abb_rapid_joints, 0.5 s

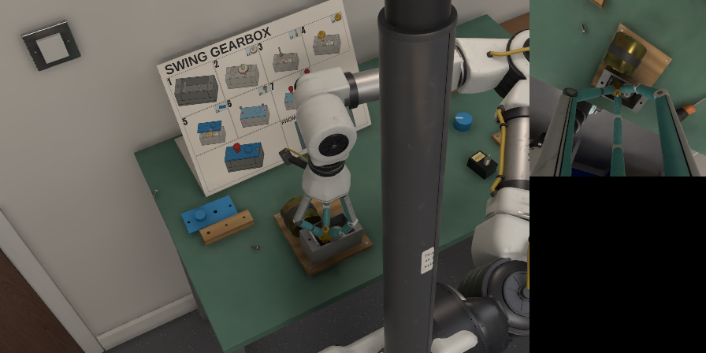R joints 121 45 -95 123 -73 91 -11, 395 -102 74, 0 -1 -100, -2 -100 1, 9, tips 0 -12 198, 10 5 198, -9 5 198. Torso joints 218. Base. Camera -141 218 1055, 57 -22 -79, -44 -89 -7
MoveAbsJ [121.0,44.7,-95.3,123.1,-72.9,90.7,-11.0], vmax, fine, tool0;
g_MoveTo 9.4;
Set_thumb [0.0,-11.9,198.2];
Set_index [9.7,5.1,198.5];
Set_middle [-9.0,5.1,198.5];
Set_torso [218.1];
Set_base [0.0,0.0,0.0];

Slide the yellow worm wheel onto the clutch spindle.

MoveAbsJ [120.3,44.7,-95.7,123.5,-73.9,90.0,-10.7], vmax, fine, tool0;
g_MoveTo 0.0;
Set_thumb [0.0,-7.9,197.2];
Set_index [3.7,1.1,196.5];
Set_middle [-3.0,2.1,196.5];
Set_base [0.0,-0.1,0.0];
